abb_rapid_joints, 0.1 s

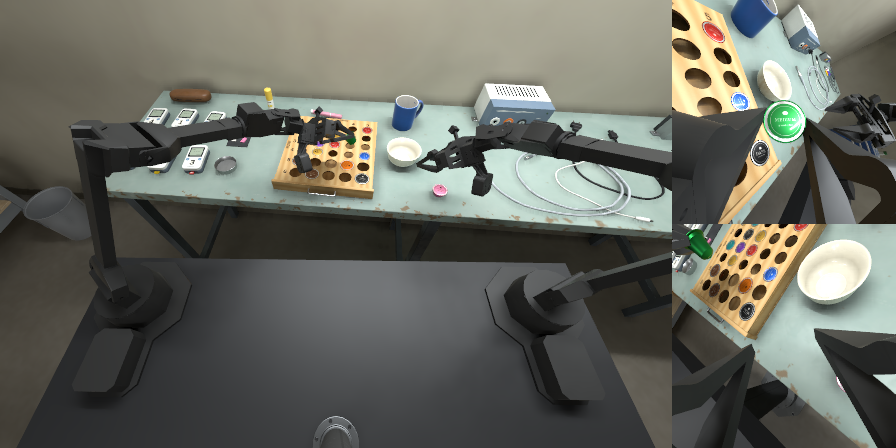R joints 26 -8 124 40 32 141, 396 -233 983, 38 56 -74, 64 -74 -22, 58. L joints 41 30 82 78 31 132, 475 -20 998, 25 -88 -42, -62 -47 63, 36. Camera -137 1 1493, 55 1 -84, 1 -100 0
T_ROB_R: MoveAbsJ [25.6,-8.2,124.3,39.9,31.7,141.0], vmax, fine, tool0;
T_ROB_R: g_MoveTo 57.6;
T_ROB_L: MoveAbsJ [40.5,29.7,81.6,77.5,31.2,132.5], vmax, fine, tool0;
T_ROB_L: g_MoveTo 35.7;

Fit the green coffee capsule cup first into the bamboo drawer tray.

T_ROB_R: MoveAbsJ [25.3,-8.2,123.1,26.1,35.3,152.5], vmax, fine, tool0;
T_ROB_R: g_MoveTo 60.6;
T_ROB_L: MoveAbsJ [40.8,31.3,77.0,62.1,31.4,141.5], vmax, fine, tool0;
T_ROB_L: g_MoveTo 31.1;
